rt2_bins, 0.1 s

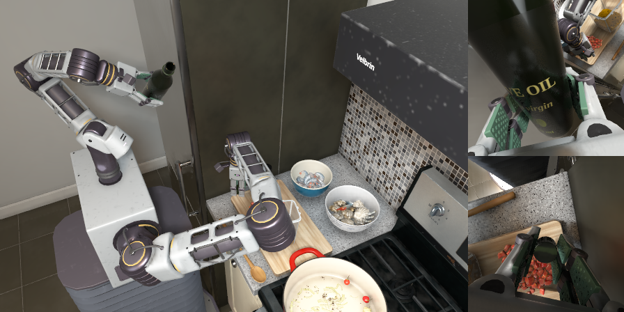R 441 27 100, -1 6 -100, 54 84 4, 29. L 231 154 514, 79 1 -62, -44 -70 -56, 60. Camera 49 -896 1192, 28 68 -68, 91 -41 -3

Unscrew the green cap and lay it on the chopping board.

0 129 128 127 128 128 128 210 128 128 128 128 128 128 139
